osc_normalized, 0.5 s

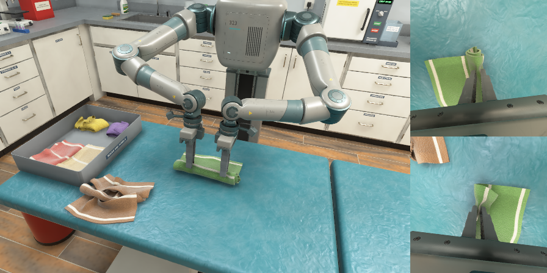R 599 -85 47, 14 0 -99, -99 0 -14, 9. L 603 53 48, 14 0 -99, 99 -1 14, 12. Base. Camera 1355 207 724, -79 -24 -56, -31 95 3

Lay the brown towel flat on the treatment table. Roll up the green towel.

[-0.148, -0.003, 0.021, -0.004, -0.351, -0.002, 0.89, -0.147, -0.001, 0.024, 0.007, -0.358, -0.004, 0.86, 0.000, 0.000, 0.000]
